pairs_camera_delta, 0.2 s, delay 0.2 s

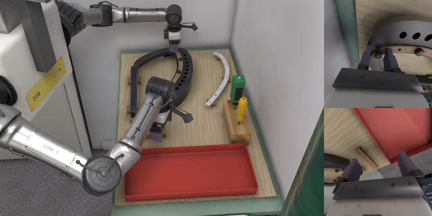R -2 67 1255, 2 72 69, -33 66 -68, 94. L 58 -295 1752, 2 72 69, 5 69 -72, 34. Base. Camera 1084, -2 -72 -69

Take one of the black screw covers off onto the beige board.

R: position x=+0 y=+0 z=+0 | L: position x=+0 y=+1 z=+1 rotation rx=+0.1 ry=-0.1 rz=+0.0 grip=-34 | base forward=+0 left=+0 turn_left=+0.0
